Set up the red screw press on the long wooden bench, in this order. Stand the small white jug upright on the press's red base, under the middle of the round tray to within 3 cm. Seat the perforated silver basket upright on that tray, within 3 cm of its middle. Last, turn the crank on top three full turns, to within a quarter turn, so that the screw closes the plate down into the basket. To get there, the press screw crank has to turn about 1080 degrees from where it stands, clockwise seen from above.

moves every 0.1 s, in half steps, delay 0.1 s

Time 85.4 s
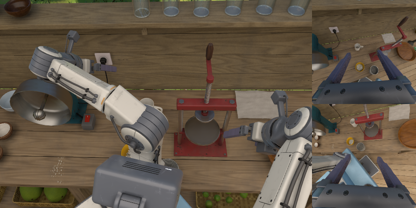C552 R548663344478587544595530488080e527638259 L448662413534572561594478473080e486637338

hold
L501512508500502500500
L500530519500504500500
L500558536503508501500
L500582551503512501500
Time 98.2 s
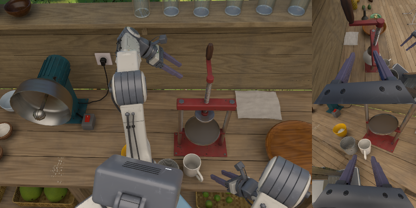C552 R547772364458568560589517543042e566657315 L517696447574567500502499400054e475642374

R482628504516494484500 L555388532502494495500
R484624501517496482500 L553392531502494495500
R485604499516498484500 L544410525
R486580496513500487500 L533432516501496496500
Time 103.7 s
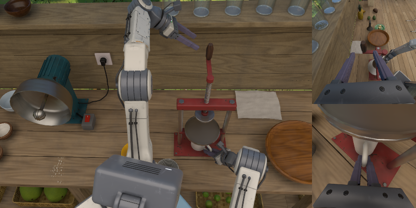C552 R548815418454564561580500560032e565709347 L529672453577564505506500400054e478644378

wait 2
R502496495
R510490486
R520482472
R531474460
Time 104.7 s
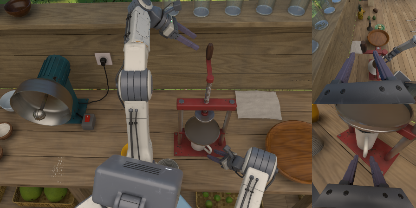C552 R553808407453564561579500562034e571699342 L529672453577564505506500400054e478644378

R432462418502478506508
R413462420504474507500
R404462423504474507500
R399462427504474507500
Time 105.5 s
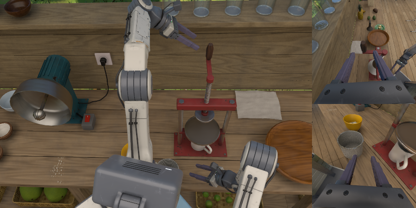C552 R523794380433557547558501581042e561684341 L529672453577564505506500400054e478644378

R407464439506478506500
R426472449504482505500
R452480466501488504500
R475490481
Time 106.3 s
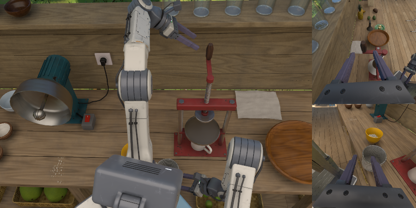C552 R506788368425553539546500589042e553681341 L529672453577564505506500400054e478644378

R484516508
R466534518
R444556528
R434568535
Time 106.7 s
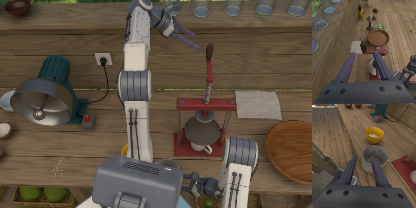C552 R501793370425553539546500589042e549686345 L529672453577564505506500400054e478644378

R431566534
R439556531
R455538524
R470524517
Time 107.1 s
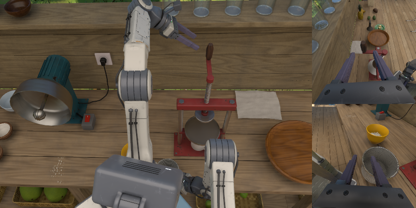C552 R489803376425553539546500589042e538696350 L529672453577564505506500400054e478644378

hold
hold
hold
R500500500500500500460
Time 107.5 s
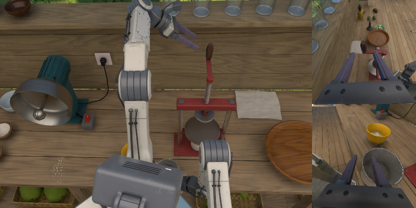C552 R488805377425553539546500589042e536698351 L529672453577564505506500400054e478644378

R500500500500500500460
R500500500500500500467
hold
hold
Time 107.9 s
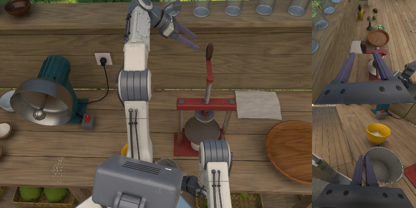C552 R488805377425553539546500589007e535698351 L529672453577564505506500400054e478644378

hold
R500486500
R503470501
R510442509502502499500
R520422516502506499500
R532406527500512500500
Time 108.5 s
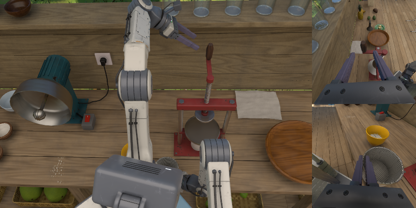C552 R489798378425553540547500588007e537689348 L529672453577564505506500400054e478644378

R539398535500516500500
R541394539500518500500
R541394541503520501500
R545398544503520501500
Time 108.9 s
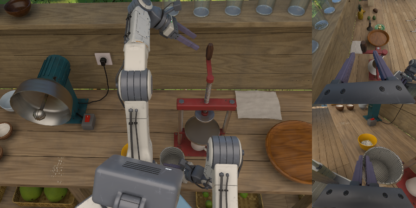C552 R495780384430553547555500583007e540672339 L529672453577564505506500400054e478644378

R548406549502520499500
R543428546500518500500
R534452537500514500500
R520476523
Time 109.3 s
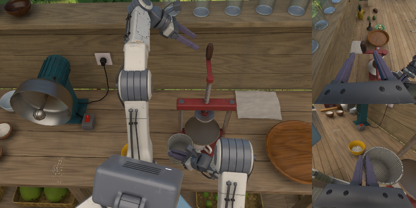C552 R503765392435553555565500576007e542662330 L529672453577564505506500400054e478644378

hold
R503498503
hold
R500500500502500499500
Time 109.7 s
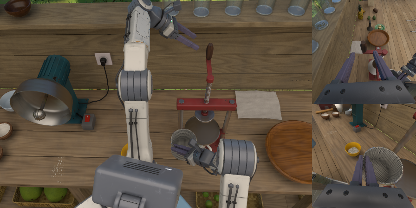C552 R505763394437553556567500574007e542662330 L529672453577564505506500400054e478644378

hold
hold
R515494520500504500500
R533490541500508500500
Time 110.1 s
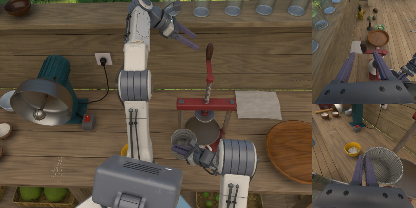C552 R505763394437553557567500574007e542662330 L529672453577564505506500400054e478644378

R554488566500512500500
R566492577502516499500
R568496580502516499500
R564498575502516499500
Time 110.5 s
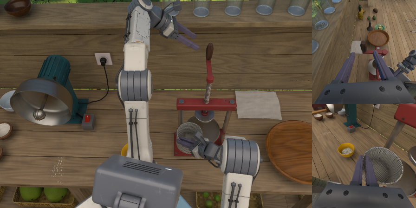C552 R515762406441553561572500569007e546665332 L529672453577564505506500400054e478644378

R557502567500514500500
R550506559500512500500
R542512549500510500500
R533516541502508499500
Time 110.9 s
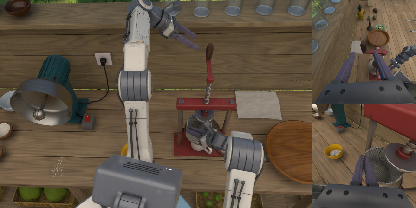C552 R525762418446553566578501563007e550670335 L529672453577564505506500400054e478644378

R522520533501506497500
R511524526
R505522520
R503518514
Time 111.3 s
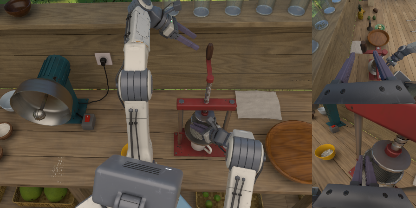C552 R528766423449553567579500561007e551673338 L529672453577564505506500400054e478644378

R501510508
hold
hold
R499500498
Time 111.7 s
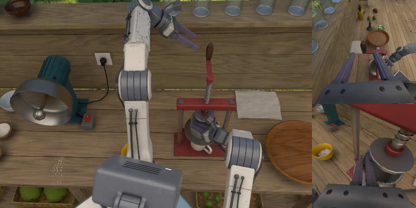C552 R528768425449553567580500561007e551676339 L529672453577564505506500400054e478644378

hold
R499502498501500502516
hold
hold
hold
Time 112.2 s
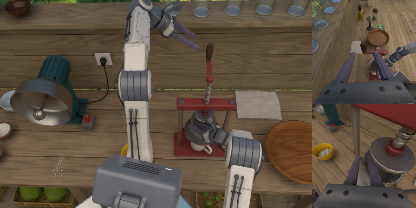C552 R528768425448553568580500561023e551676339 L529672453577564505506500400054e478644378

R502498499
R509490490
R518482477 L503502501
R528470463 L517514501
R534462452 L537530502
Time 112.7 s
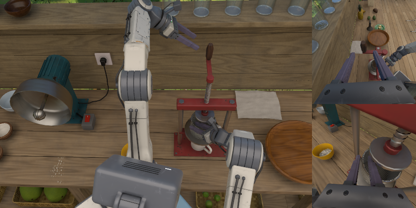C552 R530767424449553568580500561023e552674338 L529672454577564505506500400054e478644378

R540456444 L560550503
R537454436500500500521 L575562504
R525452424 L575564504
R510452412 L567556505
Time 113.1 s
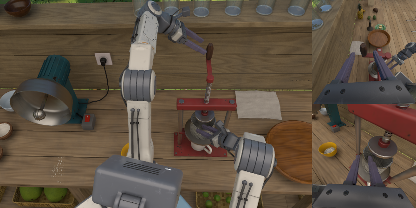C552 R537759413449553568580500560044e556664328 L540681454577564504506500400054e482645379

R497460417 L549540502
R492472433 L532526502
R493484462 L517514501
hold
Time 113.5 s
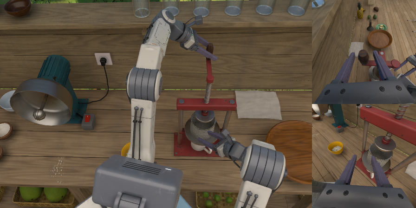C552 R537752399449552568580500560044e555656320 L549688455576564505506500400054e485645380

R499498496
L500500500500500500460
L500500500500500500460
R500500500 L500500500500500500460
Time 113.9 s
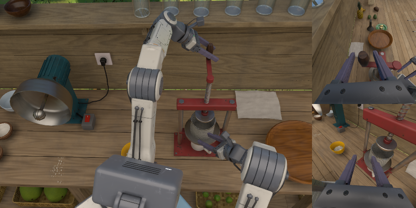C552 R537752398449553568580500560044e555655319 L549688455577564505506500400029e485645380

L499500498500500500490
L499500498500500500490
L499500498500500500490
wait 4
L528500495
L559502488
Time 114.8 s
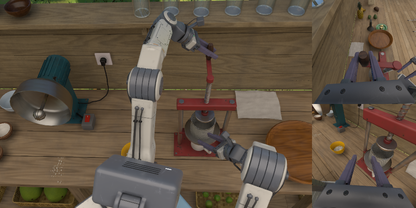C552 R537752398449553568580500560044e555655319 L550688455577564504505500400027e485646380

L594502472
L614504455
L610504433
L595504413
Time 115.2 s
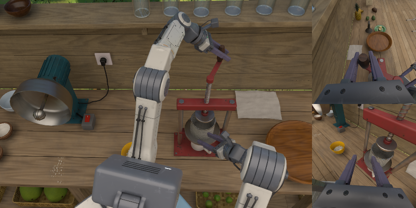C552 R537752398449553568580500560044e555655319 L566689449577564503503500400028e491646379

L569504398
L545504385
L514504379
L484504379
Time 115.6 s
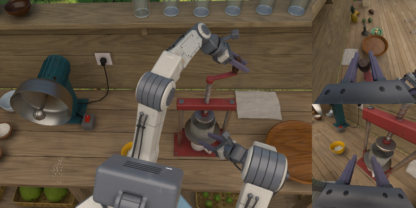C552 R537752398449553568580500560044e555655319 L577690431577564502502501400028e491641367

L454504385
R497498499 L430504395
L406504410
L388504426
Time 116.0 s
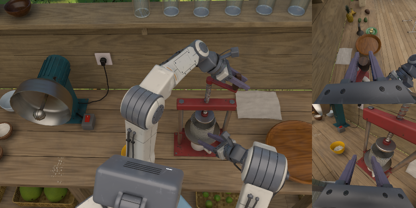C552 R537752398448553568580500561044e555655319 L569691412577564502503500400028e481637349

L377502449
L369502469
L365502493
L365502514
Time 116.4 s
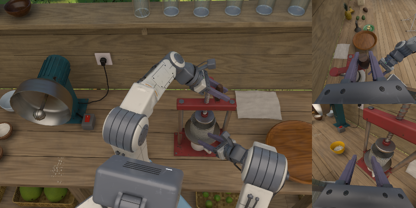C552 R537752398448553568580500561044e555655319 L550691405577564502503500400028e475637338

L371502538
L382502555
L396502572
L410502588
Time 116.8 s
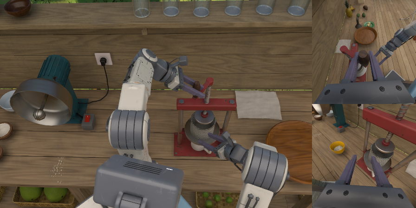C552 R537752398449553568580500560044e555655319 L528692413577564501502499400028e477636340

L432502604
L455502615
L483502622
L514502622
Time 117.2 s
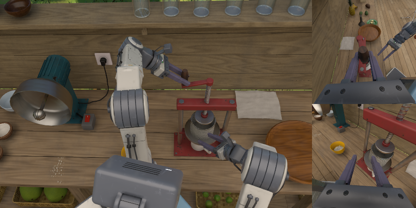C552 R537751398449553568580500560044e555655319 L519693430576564500501499400027e476638358

L546502617
L575502609
R502502499 L600502588
R502500499 L621502571
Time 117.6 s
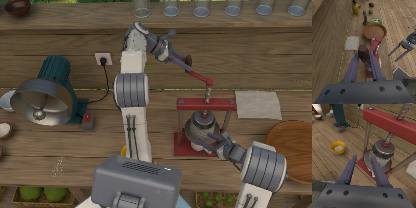C552 R537752398449553568580500560044e555655319 L528694449576565502503500400027e478643374

L632500546
L639500524
L641500498
L634500477
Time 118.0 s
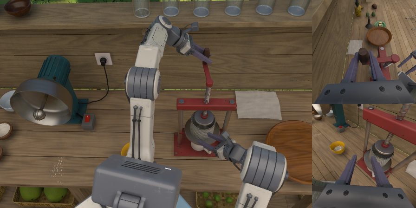C552 R537751398449553568580500560044e555655319 L550695454576565502503500400027e486646382

L624500455
L612500438
L597500418
L577500404
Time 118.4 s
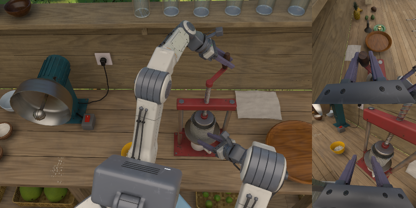C552 R537751398449553568580500560044e555655319 L569695445577564503503500400028e491645376

L552500393
L526502385
L495502381
L467502385
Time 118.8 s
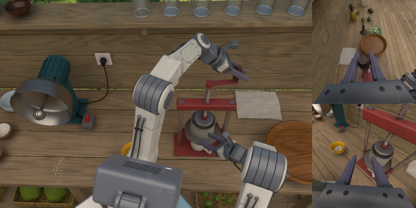C552 R537752398449553568580500560044e555655319 L576696429577564502503500400028e491641367

L437502395
R497498499 L411502408
L389502428
L378502447
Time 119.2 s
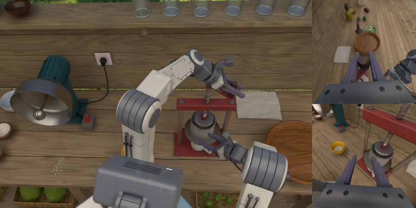C552 R537752398448553568580500560044e555655319 L564697409577564502502500400028e479636346

R498500501 L384500470
L401500487
R500500500 L435498497
hold
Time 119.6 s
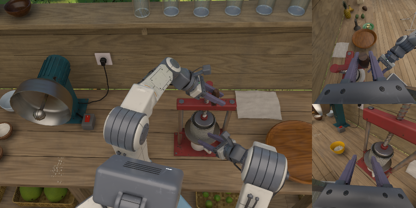C552 R537752398448553568580500561044e555655319 L548697405577564502503500400028e475637337

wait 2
L491496499
L487496500
L463498504
R497498499 L436498509
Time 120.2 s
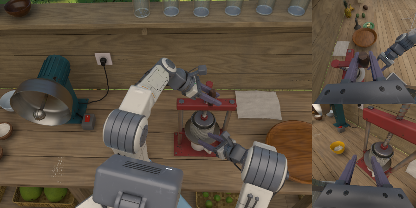C552 R537752398449553568580500560044e555655319 L546698405577564502503500400027e475637336

L405500526
L390500544
R497500499 L394500566
L403500582
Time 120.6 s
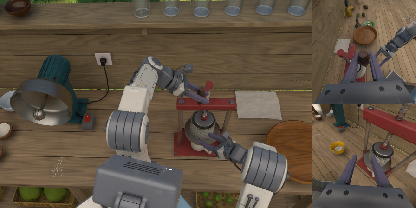C552 R537752398449553568580500560044e555655319 L532698410577564501502499400028e477637340

L424500598
L445500612
L474500621
L503500626
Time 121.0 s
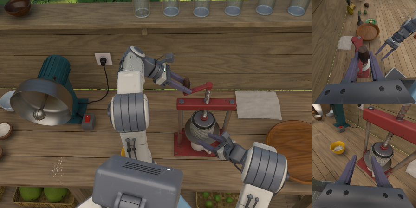C552 R537751397449553568580500560044e555655319 L520699425577564501501499400027e476638357

L536500623
L564500613
R503500501 L591500600
R502500499 L612500580
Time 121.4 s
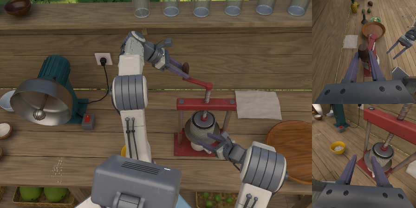C552 R537751398449553568580500560044e555655319 L524700445576565500501499400027e477642374

R502500499 L628500558
L638500538
L639500512
R500500500 L636500489
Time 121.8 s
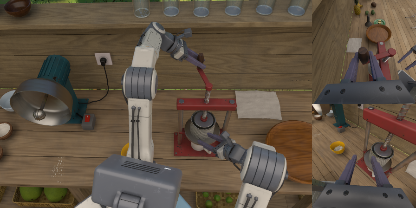C552 R537752398449553568580500560044e555655319 L545700455576565502503500400027e485646382

L629500464
L621498446
L605498430
L590500416
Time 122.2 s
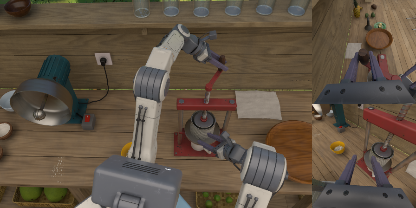C552 R536751398449553568580500560044e555655319 L565701448576565502503500400027e491645378

L568500403
L545500392
L517500384
L489502381
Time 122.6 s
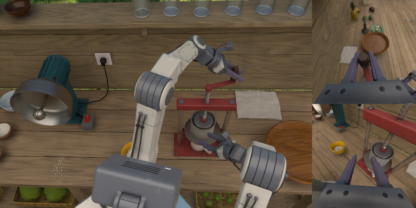C552 R537752398449553568580500560044e555655319 L575702431577564503503500400028e490641366

L456502388
L427502398
R499498498 L404502417
R497498499 L382500434
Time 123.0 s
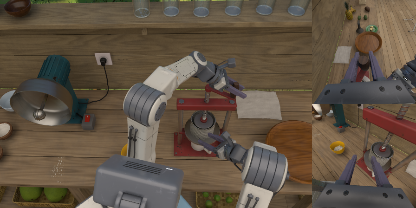C552 R537752398449553568580500560044e555655319 L568702412577564502503500400028e481637350

L369500458
L365500481
R498500501 L365500506
L367500526
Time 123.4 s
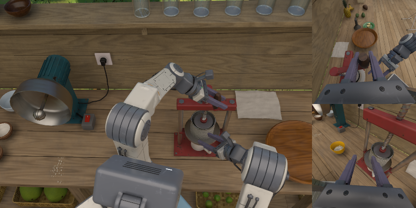C552 R537752398448553568580500561044e555655319 L547703405577564502503500400028e476637338

L379500548
L389500565
L404500584
L424500598
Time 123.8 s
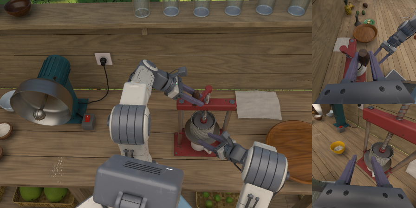C552 R537752398449553568580500560044e555655319 L528704413577564501502499400027e477636346

L445500612
L473500619
L503500626
L534500624
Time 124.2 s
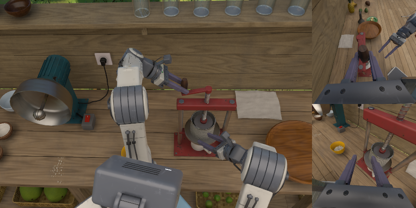C552 R536751398449553568580500560044e555655319 L519705430576565500501499400027e476639364

L565500611
L589500601
L611500578
L624500559
